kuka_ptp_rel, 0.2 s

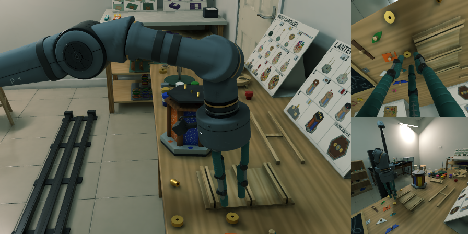R joints 26 -13 65 36 -21 84 -59, 743 -176 893, 15 2 -99, -35 94 -3, 34. Torso joints 729. Base. Camera 569 -766 1360, 9 90 -43, 100 -10 0

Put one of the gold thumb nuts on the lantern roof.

PTP_REL {A1 -0.97, A2 1.05, A3 2.43, A4 -2.06, A5 -1.30, A6 -0.37, A7 -2.79}
